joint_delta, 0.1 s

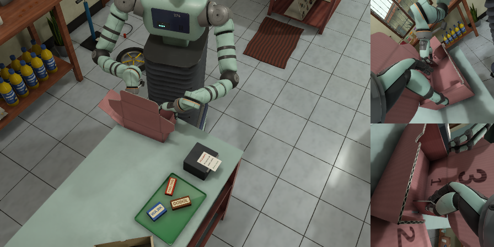R joints 42 28 -41 107 42 -93 33, 527 -86 851, 30 -32 -90, 72 69 0, 0, tips 12 34 104, 18 43 105, 4 45 105. L joints 51 29 -21 84 113 -105 -16, 519 89 908, -4 -13 -99, -3 99 -12, 71, tips 13 4 105, 18 -80 105, 3 -80 105. Torso joints 237. Base. Camera 1463 382 2180, -58 -13 -80, -23 97 2

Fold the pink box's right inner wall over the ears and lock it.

R499500498494501502499500t508532481i497479488m501489494 L471503506549455544581482t500491500i500512500m500512500 B500500500
